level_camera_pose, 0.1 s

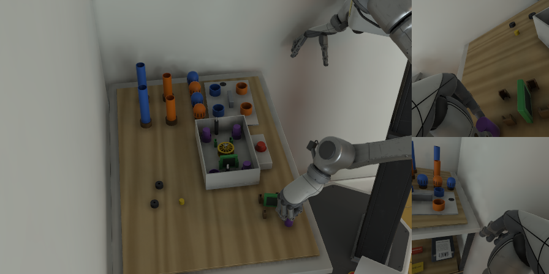R 369 1179 1704, -17 94 -28, -87 -1 49, 104, tips 9 -10 133, 25 112 135, 7 113 135, -11 113 131. L 225 1226 1013, 0 100 0, 88 0 47, 9, tips 16 -33 134, 17 -68 135, 7 -47 74, -11 -43 65. Base. Camera 2079, -1 68 74, 100 1 0
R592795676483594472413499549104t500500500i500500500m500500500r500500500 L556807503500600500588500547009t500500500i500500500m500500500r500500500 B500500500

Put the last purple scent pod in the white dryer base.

L556806503500600501588499547000t501486496i502514496m500500497r500499498
